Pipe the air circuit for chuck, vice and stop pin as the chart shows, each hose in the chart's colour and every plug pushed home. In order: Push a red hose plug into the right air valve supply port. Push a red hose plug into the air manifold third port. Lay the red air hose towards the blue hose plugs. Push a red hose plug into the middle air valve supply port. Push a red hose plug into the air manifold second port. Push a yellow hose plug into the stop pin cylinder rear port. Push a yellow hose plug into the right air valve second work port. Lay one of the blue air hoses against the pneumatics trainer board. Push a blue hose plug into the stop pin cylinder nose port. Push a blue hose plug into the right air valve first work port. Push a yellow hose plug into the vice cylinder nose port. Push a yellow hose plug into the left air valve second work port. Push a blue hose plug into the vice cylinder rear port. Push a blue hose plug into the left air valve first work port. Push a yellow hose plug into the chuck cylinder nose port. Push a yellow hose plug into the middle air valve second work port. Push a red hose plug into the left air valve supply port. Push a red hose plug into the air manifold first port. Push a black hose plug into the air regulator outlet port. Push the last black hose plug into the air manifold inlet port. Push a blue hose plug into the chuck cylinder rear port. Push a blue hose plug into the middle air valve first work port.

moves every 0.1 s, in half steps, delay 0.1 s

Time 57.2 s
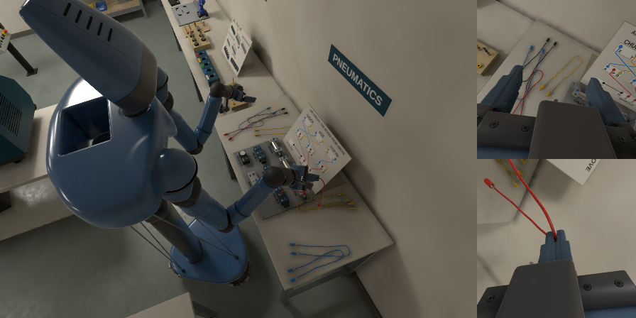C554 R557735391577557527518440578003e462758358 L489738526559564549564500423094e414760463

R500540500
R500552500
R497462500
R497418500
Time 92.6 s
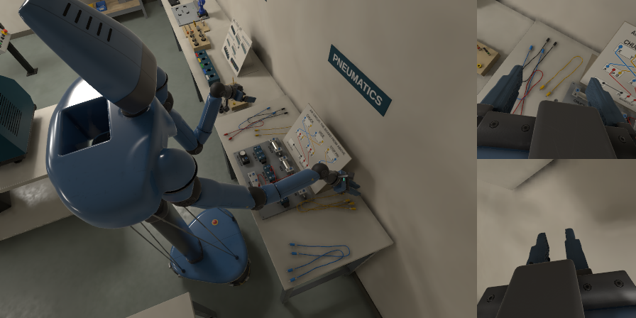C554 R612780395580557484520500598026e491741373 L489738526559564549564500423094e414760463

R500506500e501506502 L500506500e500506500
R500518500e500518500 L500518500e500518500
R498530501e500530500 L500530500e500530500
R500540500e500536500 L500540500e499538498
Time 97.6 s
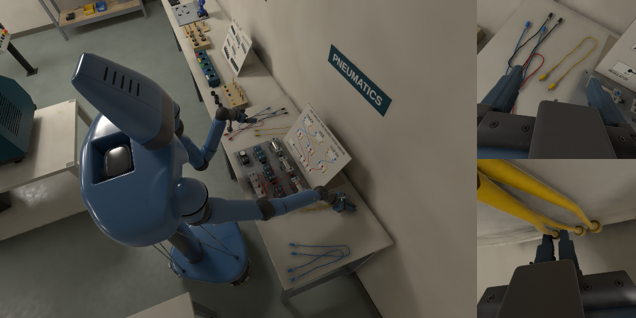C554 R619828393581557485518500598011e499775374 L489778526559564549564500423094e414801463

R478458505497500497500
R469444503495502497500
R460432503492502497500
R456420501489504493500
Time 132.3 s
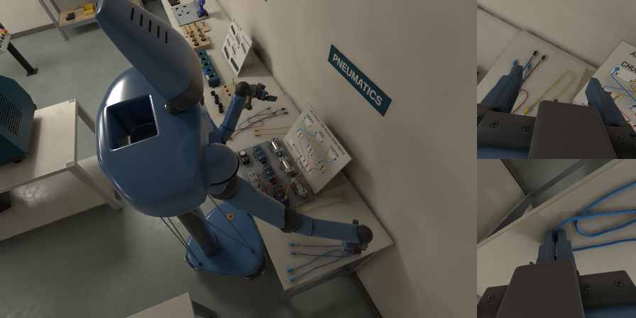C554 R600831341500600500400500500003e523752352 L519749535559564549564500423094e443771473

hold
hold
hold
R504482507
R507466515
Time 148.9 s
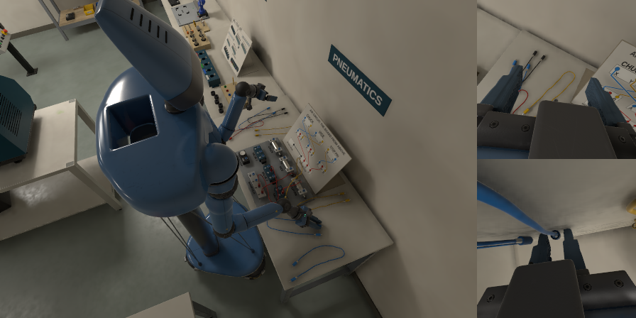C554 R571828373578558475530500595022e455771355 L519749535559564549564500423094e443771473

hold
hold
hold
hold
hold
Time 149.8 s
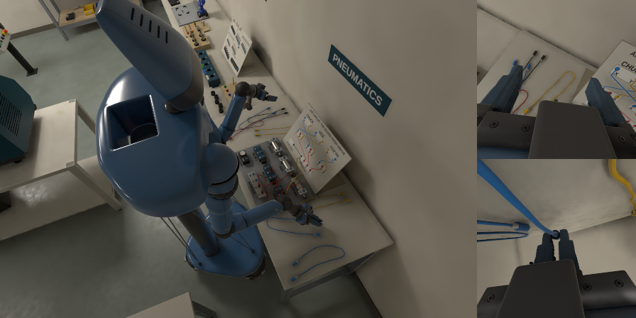C554 R570817374576560476537490592012e454771354 L519749535559564549564500423094e443771473

R491396526541528499500
R491402529544530499500
R492414531545530501500
R492424533547532502500
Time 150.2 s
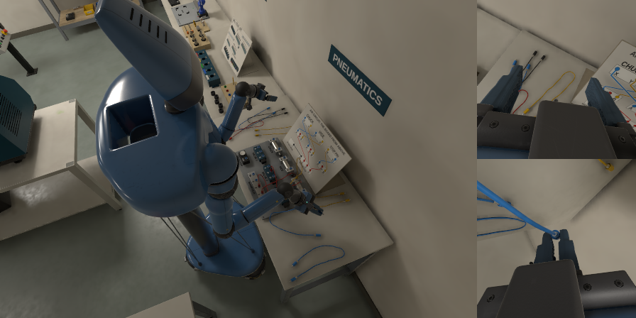C554 R568795380571567481556462574012e457772355 L519749535559564549564500423094e443771473

R492434533545532503500
R490442535545530503500
R489452536546530505500
R489462536545530506500
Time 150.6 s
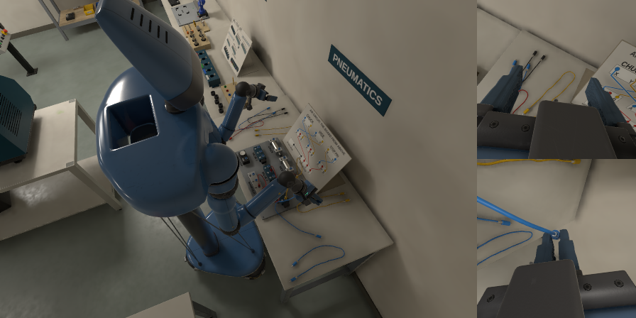C554 R565782388565575490571444542012e464772359 L519749535559564549564500423094e443771473

R489472536543530508500
R490480538545530509500
R489490539544530512500
R487498537544530512500
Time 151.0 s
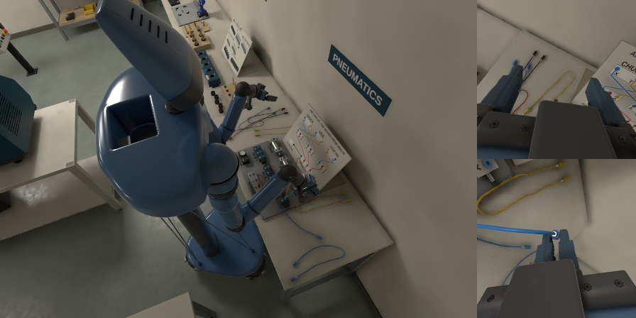C554 R563778396559581502581441504012e469772362 L519749535559564549564500423094e443771473

R489508539546528513500
R487516540544528515500
R487524540543528516500
R487534540543526519500
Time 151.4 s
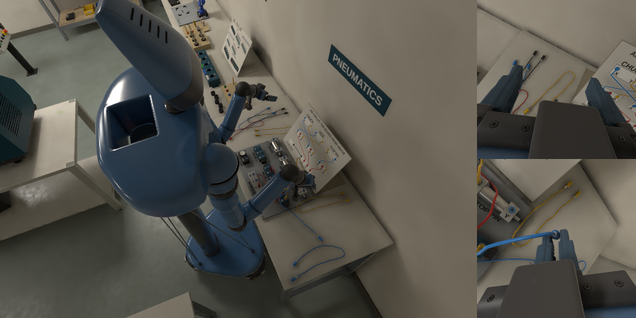C554 R560781405551584518584456467012e469772362 L519749535559564549564500423094e443771473

R487546540544524520500
R487554540542524522500
R486570539541524523500
R486584536538522523500
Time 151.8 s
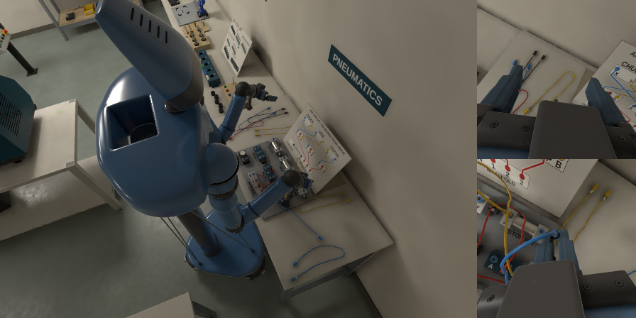C554 R557794414541584536580485442012e465772360 L519749535559564549564500423094e443771473

R490572525527514516500
R496552511512506508500
R500526503504502502500
hold
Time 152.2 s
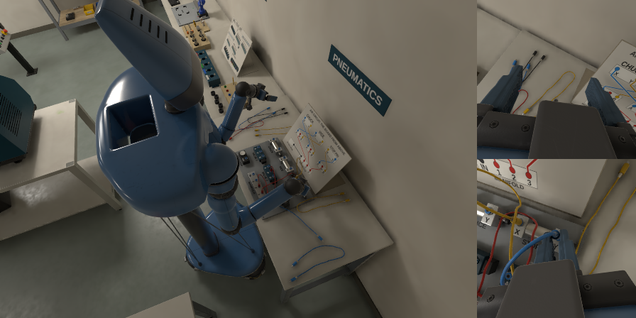C554 R556806418538582544576500435012e463772359 L519749535559564549564500423094e443771473

hold
hold
R500514500
R500528500
R499528498
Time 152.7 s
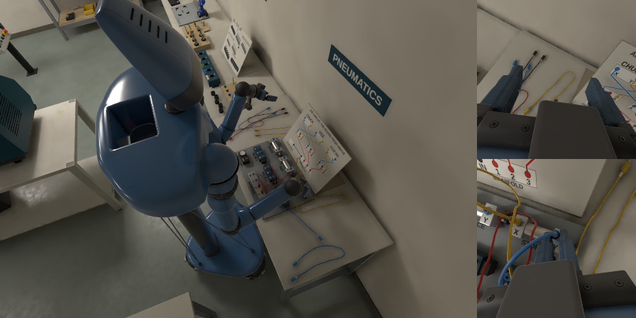C554 R556808418538582544576500435012e462772358 L519749535559564549564500423094e443771473

R499522498
R500518500
R500514500
R499516498
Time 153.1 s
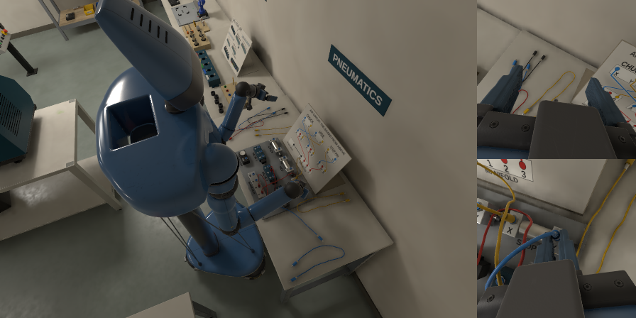C554 R556813418538581544576500435012e461772358 L519749535559564549564500423094e443771473

R500522500
R500526500
R499528498
R499528498
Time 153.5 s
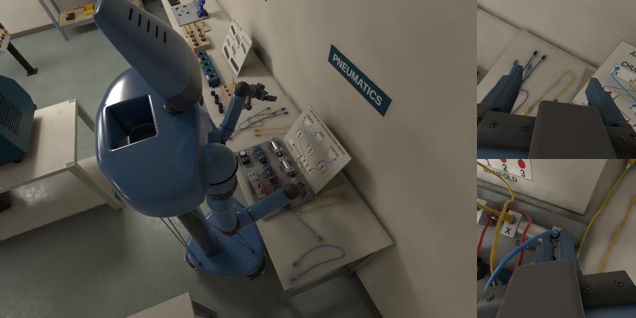C554 R556815418539580545576499435012e461772358 L518748535559564549564500423094e443771473

hold
hold
R499510498497500505514
R499502498
R499500498
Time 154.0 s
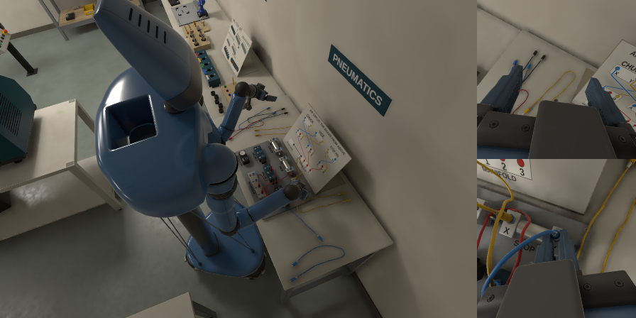C554 R556815418539580545576500435012e461772358 L519749535559564549564500423094e443771473

hold
hold
hold
hold
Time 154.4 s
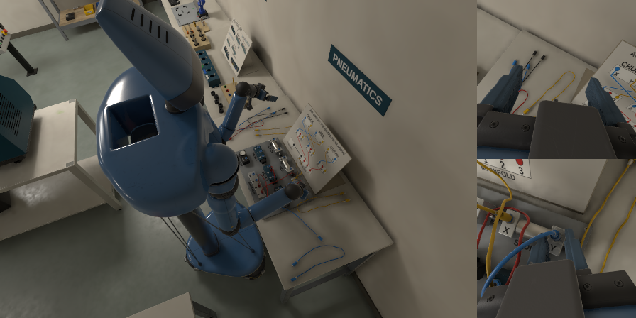C554 R556815418538581544576500435025e461772358 L519748535559564549564500423094e443771473

hold
hold
R493474492497498500500
R486444480493496498500
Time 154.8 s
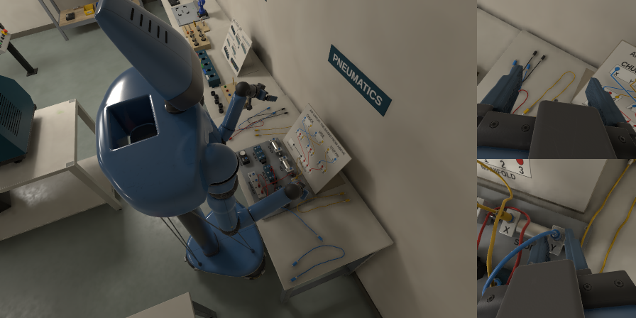C554 R556815418537582544576500435025e461772358 L519749535559564549564500423094e443771473

R481420469489494496500
R479406460482490494500
R484412451467484492500
R495430449457478490500
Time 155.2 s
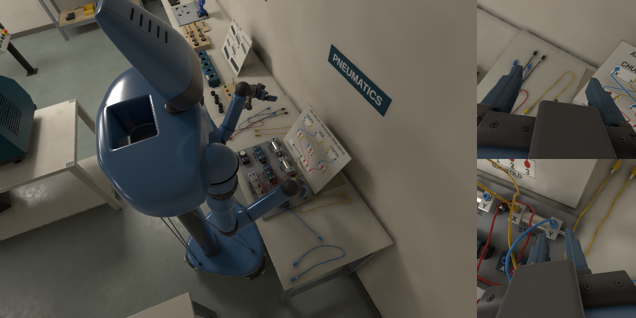C554 R551796410538585536580489441025e461772358 L519748535559564549564500423094e443771473

R504454452452474491500
R509474455451474492500
R512486458452474494500
R512490458452474496500
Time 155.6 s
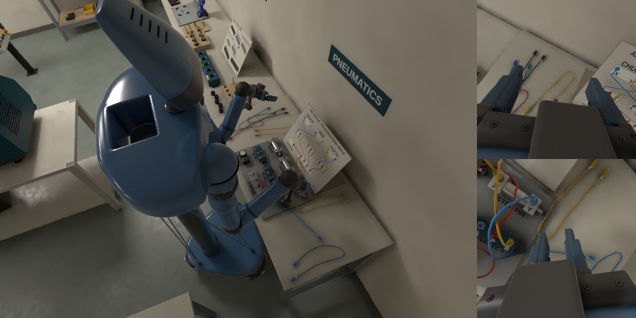C554 R552787399540591512587466466025e467772361 L519749535559564549564500423094e443771473

R512494456451474498500
R513496457451474498500
R513498457452474499500
R512500456452474502500
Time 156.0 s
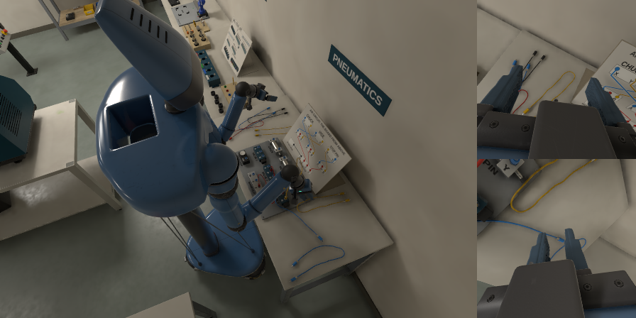C554 R555786390543589487590457499025e470772363 L519749535559564549564500423094e443771473

R512500456453476503500
R513502454451476505500
R515506456451476505500
R513510457450476506500
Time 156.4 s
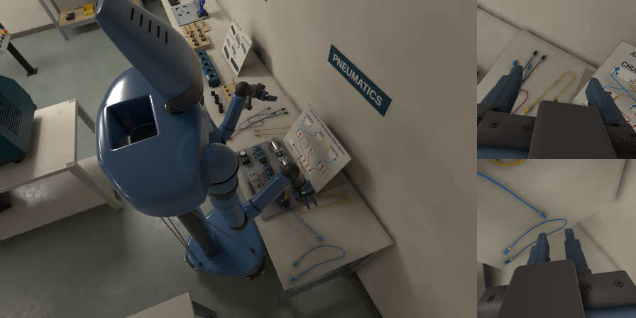C554 R558787380545581463588465531025e470772363 L519749535559564549564500423094e443771473

R512518456451478508500
R512532456452480509500
R513562457457482508500
R516588460464486507500
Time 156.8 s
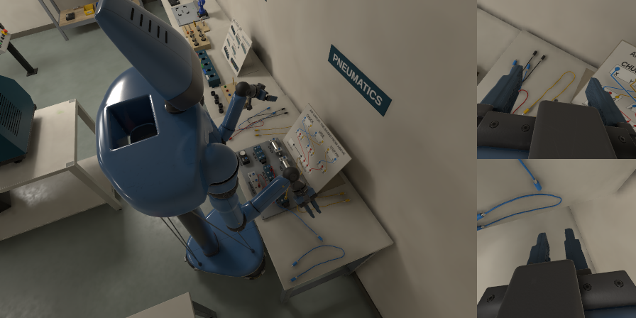C554 R562793370548566443582487555025e467772361 L519749535559564549564500423094e443771473

R512604468475492505500
R510608478487494503500
R507586486
R503556495500500500500
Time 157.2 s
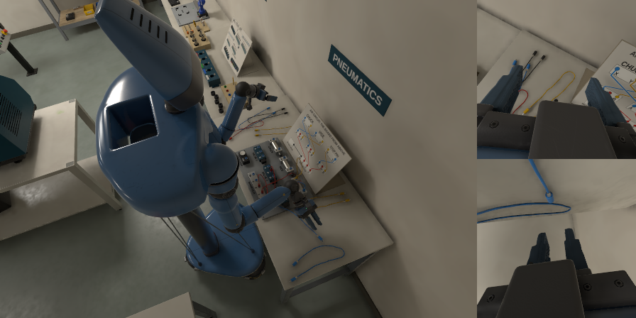C554 R565815363550558435579500561025e467772361 L519749535559564549564500423094e443771473

R500528500
hold
hold
hold
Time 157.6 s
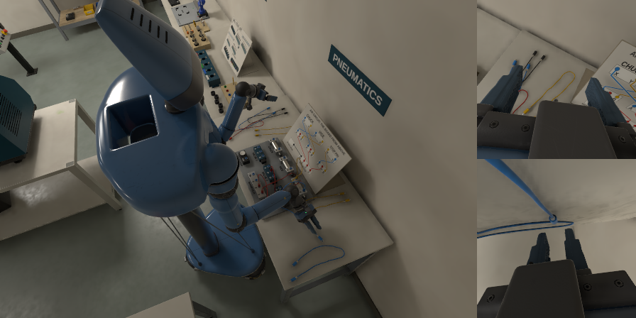C554 R565820363550558435579500561025e468772361 L519749535559564549564500423094e443771473

R508514482500502500496
R518528466500504500500
R518530469
R514524480
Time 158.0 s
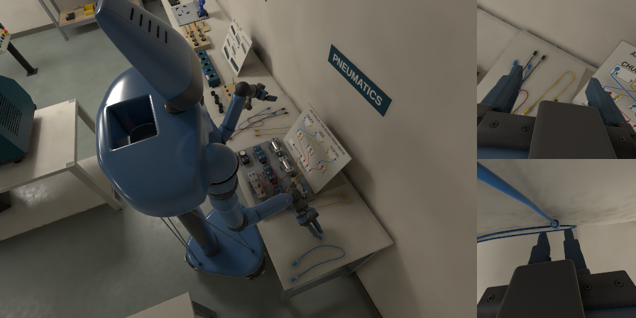C554 R568825358549558434580500560021e470772362 L519749535559564549564500423094e443771473

R508518488
R503512495
R502506499
hold
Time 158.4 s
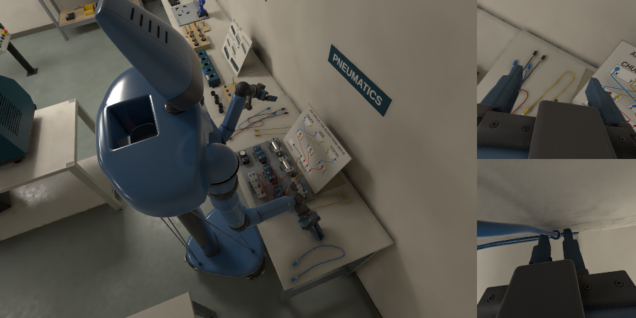C554 R569828356549558435580500560021e471772362 L519749535559564549564500423094e443771473

hold
hold
R500502500500502500479
hold
hold
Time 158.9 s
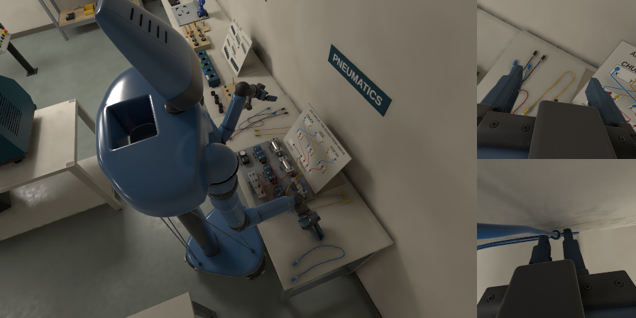C554 R569828356549557434581500559021e471772363 L519749535559564549564500423094e443771473

hold
hold
hold
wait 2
R498480501503500497500
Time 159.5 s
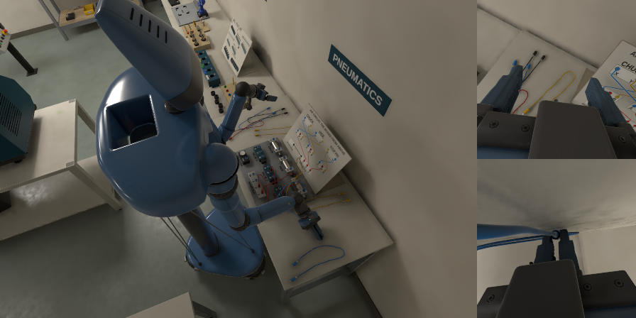C554 R569828356548557434581500559012e471772363 L519749536559564549564500423094e443771473

R495454504509502495500
R490428513516506488500
R484412524523510483500
R479404534530512480500
